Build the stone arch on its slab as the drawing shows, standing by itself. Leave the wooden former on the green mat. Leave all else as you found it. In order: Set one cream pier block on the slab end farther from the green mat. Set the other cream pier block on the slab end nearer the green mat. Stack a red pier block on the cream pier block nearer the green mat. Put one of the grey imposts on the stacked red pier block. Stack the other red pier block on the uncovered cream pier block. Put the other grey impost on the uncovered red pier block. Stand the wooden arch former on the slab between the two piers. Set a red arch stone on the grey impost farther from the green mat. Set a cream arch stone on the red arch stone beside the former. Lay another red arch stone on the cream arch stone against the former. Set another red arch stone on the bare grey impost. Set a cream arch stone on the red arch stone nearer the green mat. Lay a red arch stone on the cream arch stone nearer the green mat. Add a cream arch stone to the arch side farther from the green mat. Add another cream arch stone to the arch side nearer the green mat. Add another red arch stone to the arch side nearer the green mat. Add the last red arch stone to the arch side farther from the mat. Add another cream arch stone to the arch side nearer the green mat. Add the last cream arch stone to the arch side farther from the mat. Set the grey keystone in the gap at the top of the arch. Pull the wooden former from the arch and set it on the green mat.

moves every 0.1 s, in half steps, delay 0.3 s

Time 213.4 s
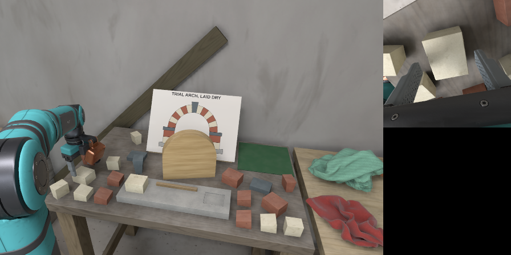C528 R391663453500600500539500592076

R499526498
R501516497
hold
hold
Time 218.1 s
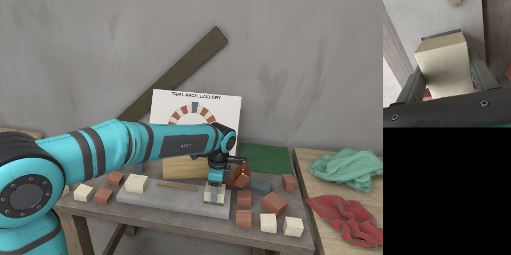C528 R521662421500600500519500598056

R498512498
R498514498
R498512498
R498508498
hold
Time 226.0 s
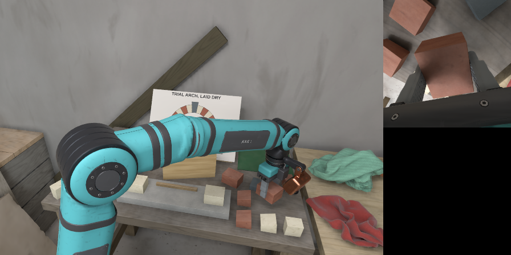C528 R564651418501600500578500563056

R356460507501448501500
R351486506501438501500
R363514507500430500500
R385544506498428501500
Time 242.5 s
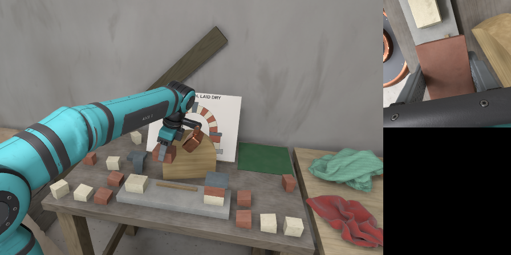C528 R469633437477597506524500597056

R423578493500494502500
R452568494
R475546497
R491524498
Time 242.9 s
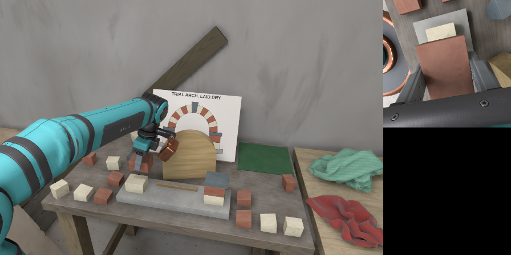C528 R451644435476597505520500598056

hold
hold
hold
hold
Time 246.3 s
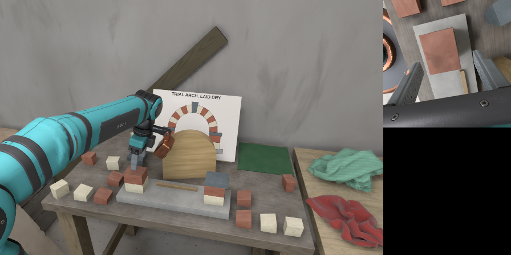C528 R452636440484599503519500598078

R465512633
R461536630501502496500
R458556623
R458572613502502498500
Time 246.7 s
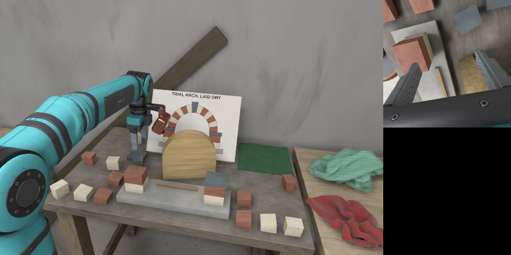C528 R449631461496600500520501598078

R458586603
R462600592499502496500
R469608576
R476608558501500496500
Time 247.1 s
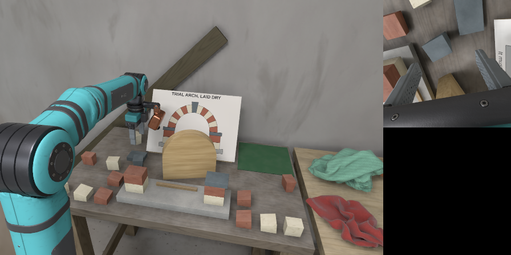C528 R443642480497600500521500598078

R484594538501500496500
R490572519
R495546507
hold
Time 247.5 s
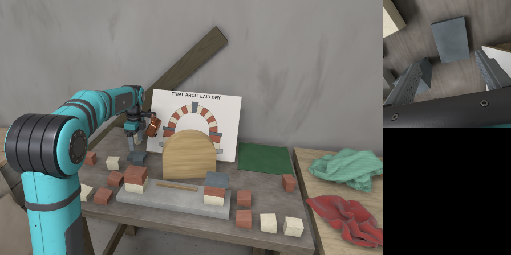C528 R438659491499600500521500598078

R498508500
hold
hold
hold
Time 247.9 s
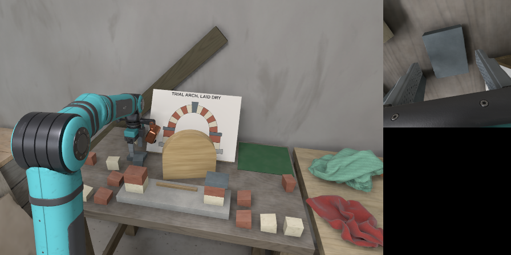C528 R438665492500600500521500598078

R500508498
R500520498
R500532498
R500534498
R500530498
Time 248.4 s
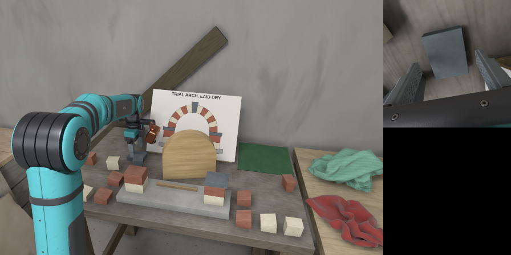C528 R438666492500600500521500598078

R500524498
R500516498
R500508498
hold
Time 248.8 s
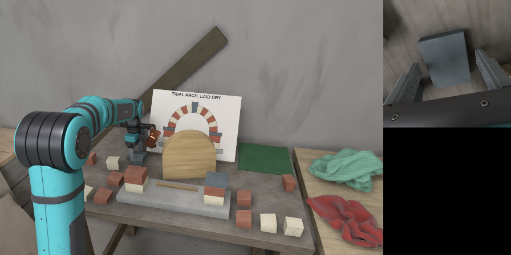C528 R438672492500600500521500598078

R500500498
R500498498500500500471
hold
hold
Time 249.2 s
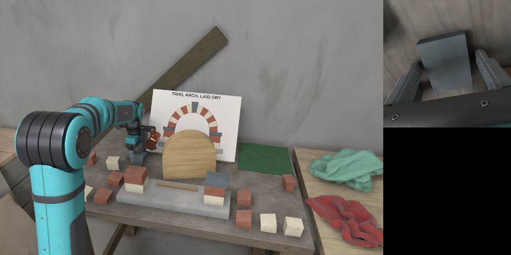C528 R438673492500600500521500598078

hold
R500494498
R500480498
R499460496
R502424489
R501392477
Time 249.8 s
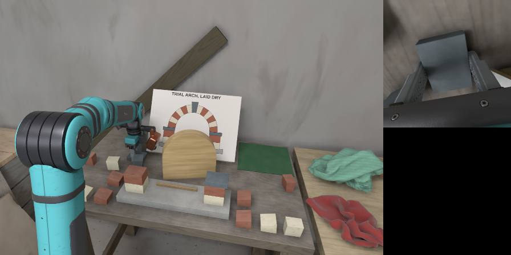C528 R438673492500600500521500598057

R505372456
R507366437
R511374418
R512382405
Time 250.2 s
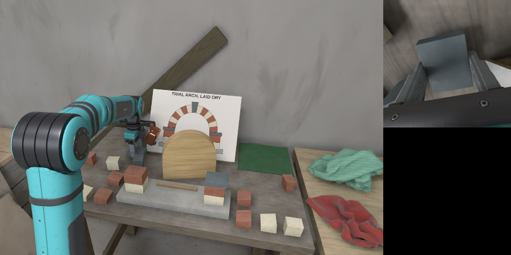C528 R438662490500600500521500598057

R515394392
R519404381500498500500
R521422371
R523440364
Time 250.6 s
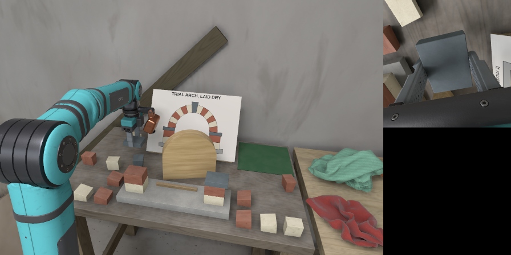C528 R440642478500600500522500598057

R527472359498498500500
R528504361
R525540376498496500500
R520562398
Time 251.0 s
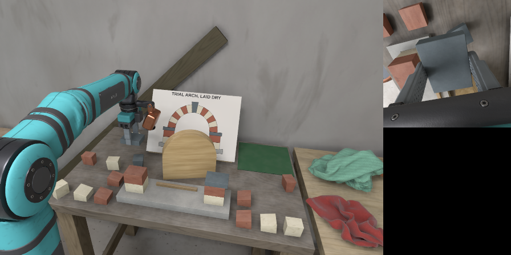C528 R443630458500600501521499598057

R512564430
R508552460
R502530481
hold
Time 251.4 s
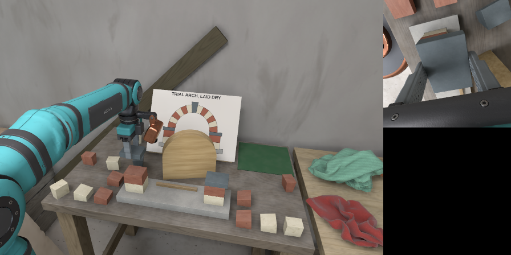C528 R447636439499600500519500598057

hold
hold
hold
R500508498502500498500
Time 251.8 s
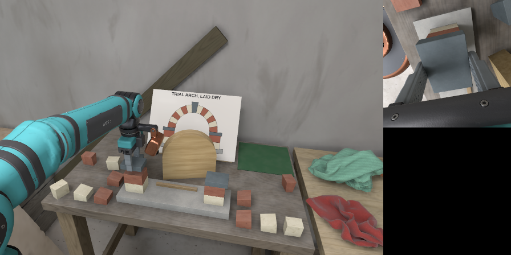C528 R448642435500600500519500598057

R500516498
R500522498
R500520498
R500514498
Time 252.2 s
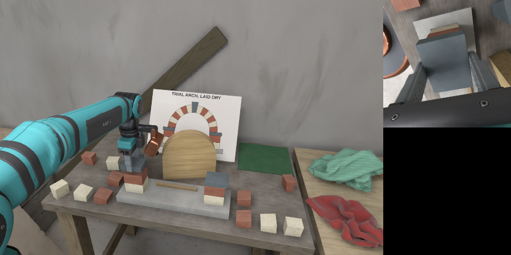C528 R448643435500600500519500598057

R500508498
hold
hold
hold
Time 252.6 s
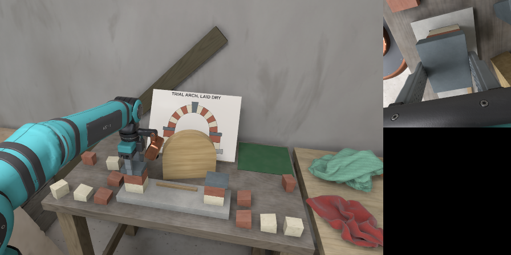C528 R448646435501600500519500598057

R500500498500500500517
hold
hold
hold
R500488498
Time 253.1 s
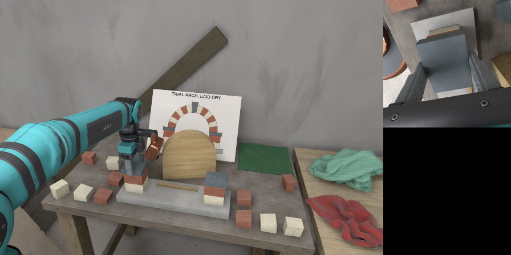C528 R448646435500600500519500598074

R500474498
R504446501
R513414506
R529388513500500500490
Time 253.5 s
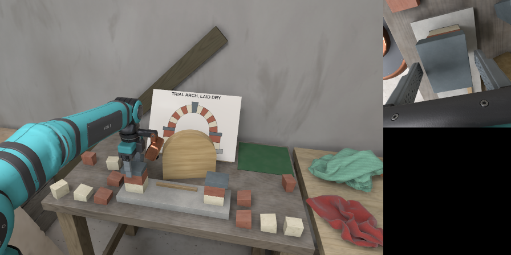C528 R448645435500600500519500598074

R545378522
R563380533
R577388542
R591398550
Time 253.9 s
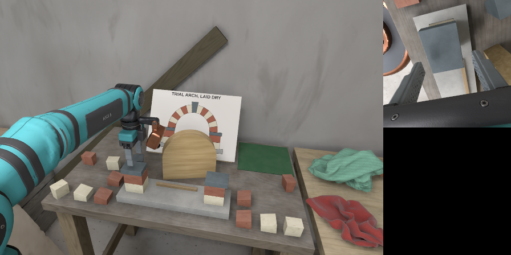C528 R451630437500600500519500598064

R602410554500498500500
R611426558500496500500
R618442563500494500500
R622464565500488500500
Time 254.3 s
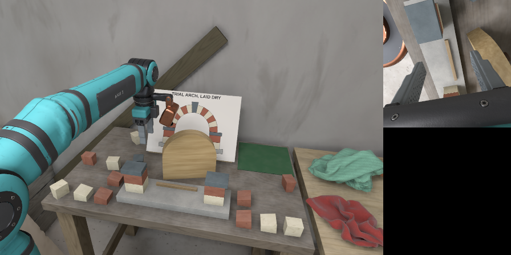C528 R464613445500600500519500598064

R624492568500478500500
R613522563500468500500
R597550552500462498500
R571562536500464498500
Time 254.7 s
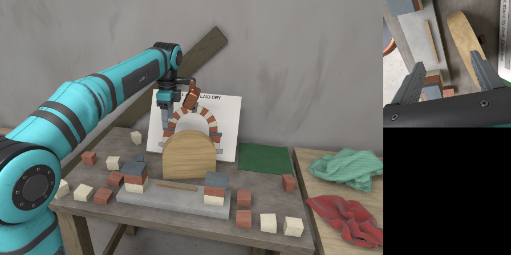C528 R483606455499600500513500599064

R543556523502472498500
R522540511
R508522505502492498500
hold
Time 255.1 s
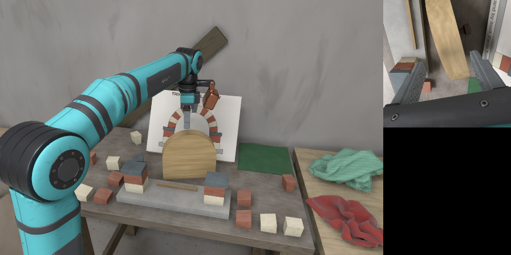C528 R497615462499600500493500600064

hold
R498498498
R498496498500500500500
R498500498
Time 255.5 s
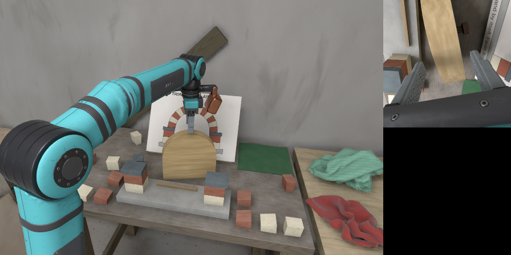C528 R498618463500600500490500599064

R498522498
R498546498
R498566498
R498574498
R498572498
R498566498
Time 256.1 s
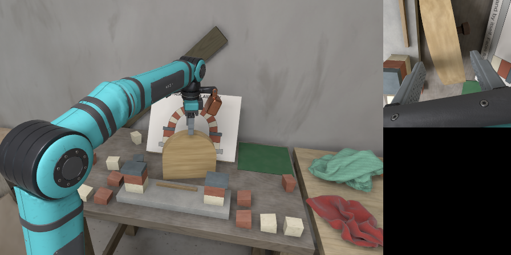C528 R498622463500600500490500599064

R496554498
R496542498
R498528498
R498516498500500500460
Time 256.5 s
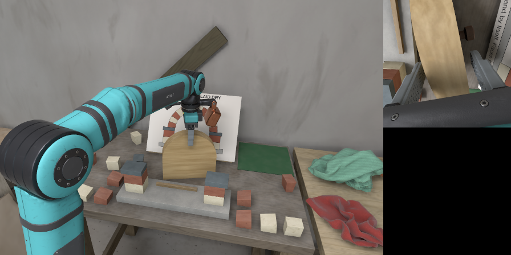C528 R498634463500600500490500599064

R498506498500500500460
R498500498500500500460
R498498498500500500460
R498496498500500500490
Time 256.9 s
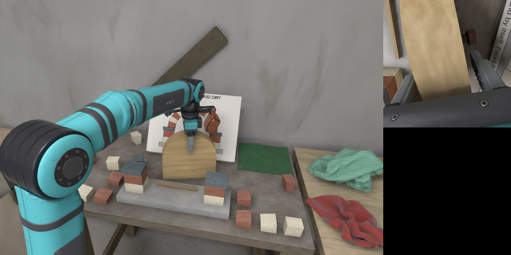C528 R498639463500600500490500599052

R498490498500500500490
R498480498500498500490
R498470498500496500500
R496460496500490500500
R496460496502480500500
R495460493502470500500
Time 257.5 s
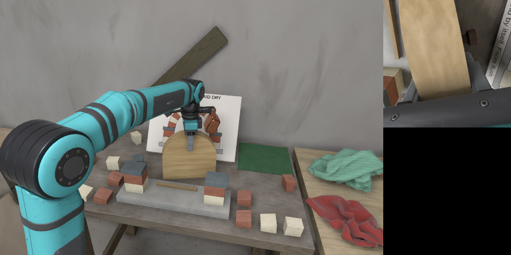C528 R498638463500600500489500599044

R495464493502460498500
R493466493500452498500
R492470492500448498500
R492472493500448500500
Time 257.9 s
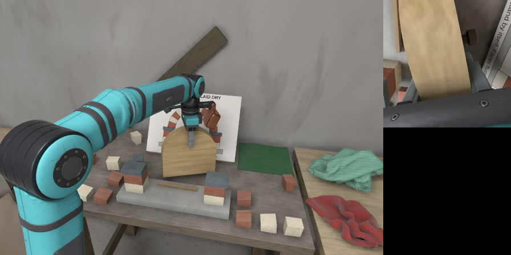C528 R497633463500600500475500597044

R492474492500448500500
R493474492500448500500
R494474491500446500500
R493474490502446501500
